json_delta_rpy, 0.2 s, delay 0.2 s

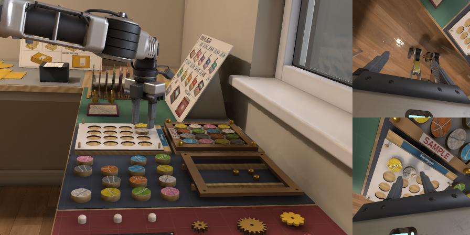R 537 -114 50, 0 0 -100, 27 -96 0, 45. L 324 240 249, 0 0 -100, 0 -100 0, 110. Base. Camera -91 -1027 384, 61 74 -27, 78 -62 7

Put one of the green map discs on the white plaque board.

{"right": {"position": {"x": -13.1, "y": -44.0, "z": 0.3}, "rotation": {"roll": 0.0, "pitch": 0.1, "yaw": -6.1}}}
